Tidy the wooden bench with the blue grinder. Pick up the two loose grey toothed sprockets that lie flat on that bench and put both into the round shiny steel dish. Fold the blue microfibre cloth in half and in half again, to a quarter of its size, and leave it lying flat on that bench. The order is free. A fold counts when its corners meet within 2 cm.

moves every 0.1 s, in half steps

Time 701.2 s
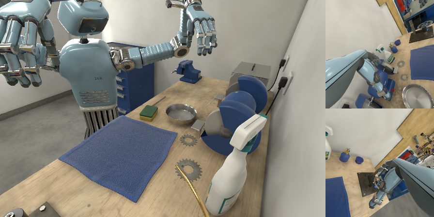C533 R438529333500600500521500402108t516523626i525655627m507655627r489656622l472656603e359511380 L532529406500600500479500598108t516477626i525345627m506345627r489344622l472344603e527543486

hold
R498500501 Li499500500m500502500
Li497500500m499522502r500512503l500503502
L498498501i494500500m499556492r499548501l502530515
Li493500500m500572471r500579477l507571508
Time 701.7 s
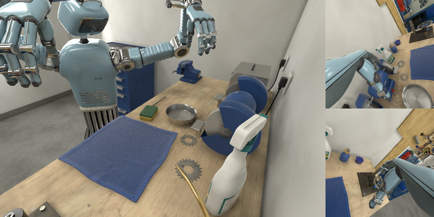C533 R438529333500600500521500402108t516523626i525655627m507655627r489656622l472656603e359511380 L532529406500600500479500598095t516477626i520345627m505387625r488378625l473364615e527543486

Lm501559455r501574450l509586472
Li497500500r502541453l504558448
Lm501509483r501512478l502521458
Lt500500499m501502495r501501497l500502480
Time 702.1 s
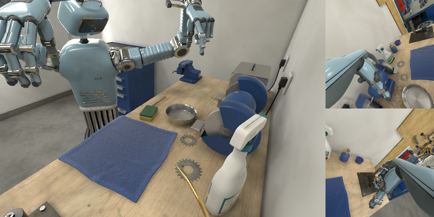C533 R438529333500600500521500402108t516523626i525655627m507655627r489656622l472656603e359511380 L532529406500600500479500598073t516477627i516345627m507430583r490437577l479439569e527543486

Lt500501499r501501497l501501493
Lt500501500r501501497l501500496
Lt500503499m500500499r500501497l501500498
Ri499500500m500498500 Lr500500498l501500499
Ri497500500m499478502r500488503l500497502 Lr500500498
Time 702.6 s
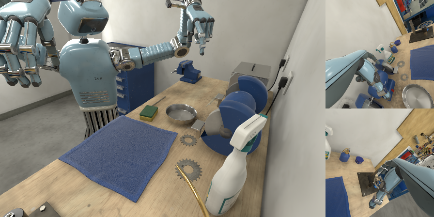C533 R438529333500600500521500402108t516523626i525655627m507655627r489656622l472656603e359511380 L532529406500600500479500598072t516476627i516345627m507431582r491437574l479439563e527543486

Ri494500500m498444491r499453501l502470515 Lt500501500
Ri493500500m500428471r500421477l507429508 Lr500500498
Rm502442455r501426450l509414472
Ri497500500r501459453l504442448
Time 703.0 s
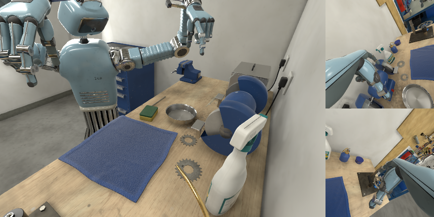C533 R438529333500600500521500402078t516522627i517655627m506579600r489576600l478582610e359511380 L532529406500600500479500598073t516477627i516345627m507431581r491437572l480439563e527543486

Rr501488478l502478458
Rm500497495r501499496l500498480
Rr501499497l501499493
Rr501500496l501501496
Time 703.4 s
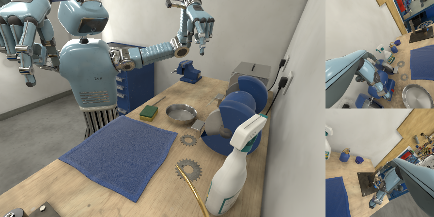C533 R438529333500600500521500402073t516523627i516655627m507569582r490564576l479561565e359511380 L532529406500600500479500598073t516477627i516345627m507431581r491437572l480439563e527543486

Rl501500498
R500502500r500500498l501500499 L500502500
Re497494499 Le500496509
Re494486501 Le500490516
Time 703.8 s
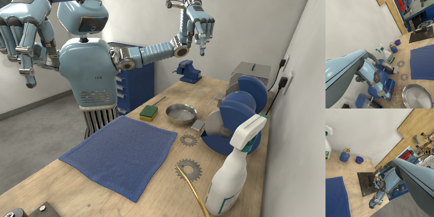C533 R438529333500600500521500402073t516523626i516655627m507569582r491563573l479561563e359511380 L533529406500600500479500598073t516477627i516345627m507431581r491437572l480439563e527543487

R498498501e492482502 Le500486521
Re494484501 Le499486519
R500500500r500500499e494484501 Le498488517
R498498501e496486502 L498498501
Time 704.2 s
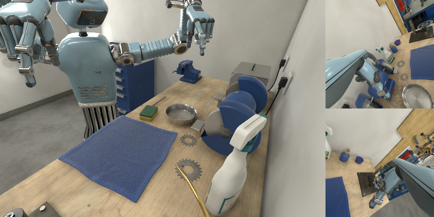C533 R438529333500600500521500402073t516523626i516655627m507569582r491563572l479561563e358507381 L532529406500600500479500598073t516477627i516345627m507431581r491437572l480439563e526540491

Re498494501
R498500501
L500500500
hold
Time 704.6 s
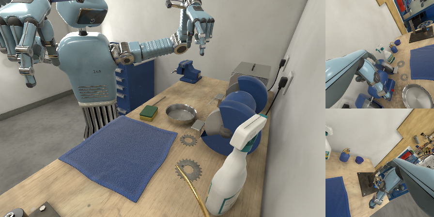C533 R438529333500600500521500402073t516523626i516655627m507569582r491563572l479561563e357506381 L532529406500600500479500598073t516477627i516345627m507431581r491437572l480439563e526539492

hold
hold
Le502502495
Le506512485
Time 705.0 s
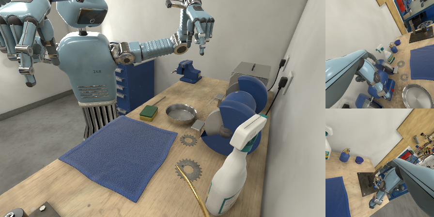C533 R438529333500600500521500402073t516523626i516655627m507569582r491563572l479561563e357506381 L532529406500600500479500598073t516477627i516345627m507431581r491437572l480439563e526540491

Le507518480
Le507516476
Le506514474
Le506514474
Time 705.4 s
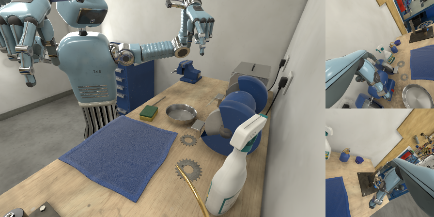C533 R438529333500600500521500402073t516523626i516655627m507569582r491563572l479561563e357506381 L532529406500600500479500598073t516477627i516345627m507431581r491437572l480439563e528543486

Le506516474
Le505512472
Le505512475
hold
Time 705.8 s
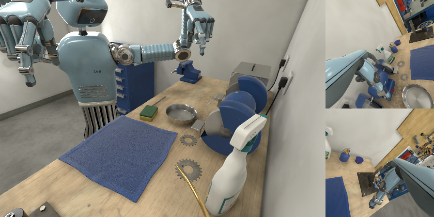C533 R438529333500600500521500402073t516523626i516655627m507569582r491563572l479561563e357506381 L532529406500600500479500598073t516477627i516345627m507431581r491437572l480439563e529547480

hold
hold
hold
R512528493497494499500t500507501i500489500 L493520490500496500500t500493501i500511500
R527560490495488498500t500509502i500488500 L486542483500492500500t500491502i500512500
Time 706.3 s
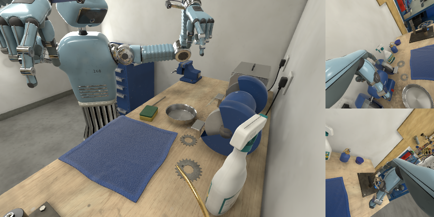C533 R439531333500600499522499403070t516524627i516652627m507569582r491563572l479561563e357507380 L532531405500600500478500598070t516476627i516348627m507431581r491437572l480439563e529548480

R534582486490482494500t500511500i500488500 L481556478500488500500t500490500i500512500
R536590487486480491500t500511500i500488500 L479560477500488500500t500490500i500512500
R536592487484478488500t500511500i500488500 L475562479500488500500t500488499i500512500
R538594486483476486500i500488500 L475564479500488500500t500492500i500512500
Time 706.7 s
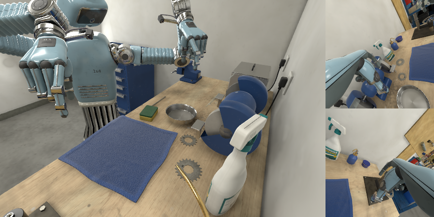C533 R447550329506599490536489407048t516538629i516635627m507569582r491563572l479561563e355518375 L527544400500600500469500595047t516462627i516365627m507431581r491437572l480439563e529556481

R537594484483476486500i500488500 L474564478500488500500i500512500
R540592485486476487500t500505498i500488500 L473564476498488501500i500512500
R542592484488476486500t500506500i500488500 L472566474498488501500t500496498i500512500
R545592482489478488500t500511500i500488500 L474568473500486500500t500492500i500512500
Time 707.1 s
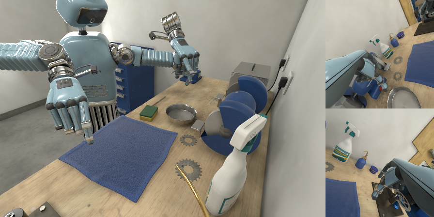C533 R457571325518597482551475417034t516544628i516620627m507569582r491563572l479561563e353535371 L522559395500600500460500592036t516458628i516381627m507431581r491437572l480439563e529562483

R545590478491478491500t500512500i500495500 L475572470500484500500t500488500i500505500
R550586475495478496500t500512499i500495500 L476576468500484500500t499488500i500504500
R555582472503480501500t500512499i500498500 L478582464500484500500t499488499i500502500e502490492
R558576469507482508500t499512499 L479586461498482501500t499488499e504484482
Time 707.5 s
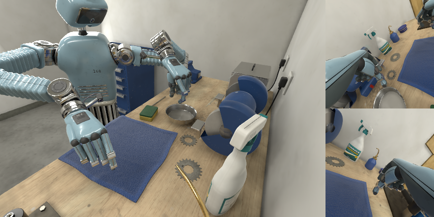C533 R468590320523596483563472427016t517559627i516612627m507569582r491563572l479561563e359548369 L516576388501600501449500586020t517445628i516388627m507430582r491437572l480439563e529562482

R560568468510484515500t499501500i500497500m500499499r500500498l501500499 L484588461498480501500t500488499
R557554467514488522500t499504499i500499500m500499500r500500499l501500500 L490586460500480500500t499499500i500503500m500502498r500500498l500500499
R551534468513492525500t499501500i500498500m500499499l501500500 L496580463500480500500t499496499i500501500m500502500r500499500l501500500
R543516474512494523500t499503500i500498500m501499496r500500497l500500498 L502570470498482501500t499499500i500501500r499499500
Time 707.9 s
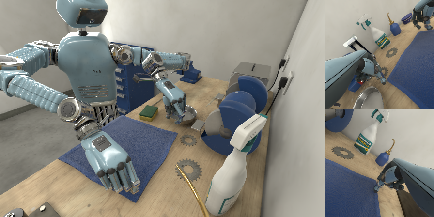C533 R480603314509599495573490432010t517563627i516610627m507569582r491563572l480561562e381546372 L514595379500600501436500577012t517439627i516390627m507430581r491437571l479439562e530561472

R530506484509494516500t499501500i501500500m500499500r499500500l501500500 L502554478498488501500t499497500i500502500m500502497r499500497l501500498
R519502492503494510500t499502500i500499500m500499498r500500498l501500499 L504540486500492500500t499499500i501500500m500501500r499500500l501500500
R508500498501496506500t499503499i500502500m500500501r500500501l501500502 L502522495t499498500i500502500m500501498r500500498l500500499
Rt499500500i500499500m501500499l501500500 Lm500501496r500500497l500500498
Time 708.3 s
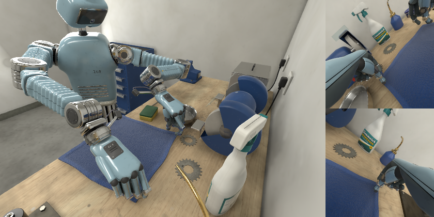C533 R484605312500600500576500435008t517565627i516610627m506569581r491563571l480561561e393548376 L515605376500600500431500572010t517437627i517390627m507430581r490437571l479439562e528569468

Rt499500500m501499496r499500497l500500498 Ll501500497
Rt499500500l500500497 Lr500500496l501500497
Rr500500496l501500497 Lt499498499i500497500m500500502r500500503l501500502
R498500501m500499496r500500497l501500497 Lt499498499r500500503l500500502
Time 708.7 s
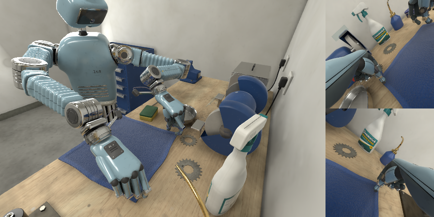C533 R484605312499600500576500435008t517565627i517609627m507569581r490563568l479561559e393548376 L515605376500600500431500572008t517435627i516391627m506431580r491438568l479439559e528569468

R500506500t499502499i500502500m500500501r500500503l501499504 L502504499
R500516500r500500503l501499504 L505516497r500499502l501500502
R502524499 L505524497
R502522499r499501501l501501502 L504522498
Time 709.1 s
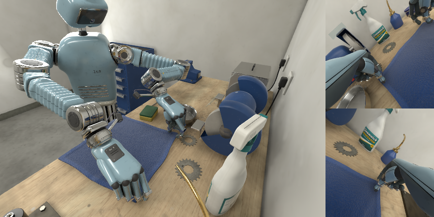C533 R485608312499600500576501435007t517566626i517611627m507570581r491562571l480560562e394550377 L516608375500600500431500572009t517434627i516389627m506430581r491437572l479439562e528570468

R500514500 L502514499
Rr500501501
hold
R500506500500500500500t498500500 Lt499498500
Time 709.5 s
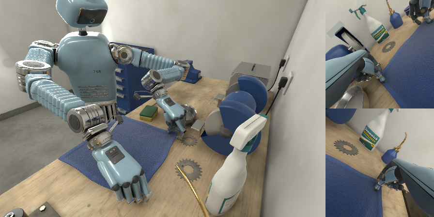C533 R485609312500600500576500435007t517567626i517611627m507570581r491563572l480561563e394551377 L516609375500600500431500572009t517434627i516389627m506430581r491437572l480439563e528571468

Ri499500500
hold
Rt499504502i500495500 L498506501t499496502i500505500
R496506502t499505500 L497506504t500493500
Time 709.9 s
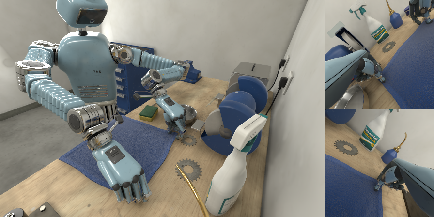C533 R484609312500600500576500435003t517569628i516609627m507569582r491563572l480561563e394551377 L515609375500600500431500572004t517432628i516391627m506431582r491437572l480439563e528571468

R495508503t499506500i500495500 L497508504t500495500i500505500
R496510502t499499500i500495500 L499510503t499500499i500505500
R495508503 L497508504i500505500
R495508503i501495500 L496508505i500505500
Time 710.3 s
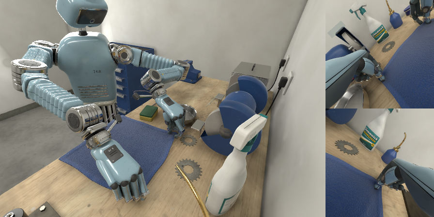C533 R483609313500600500576500435000t518573627i516605627m507568582r491563572l480561563e392550376 L515609376500600500431500572000t517429627i516394628m506431582r491437572l480439563e528571469

R494508506i500495500 L494508506i500505500
R494508506i500495500 L494508506
R494510506i500495500 L495508507i501505500
R494510506i501495500 L493508508500498500500i501505500
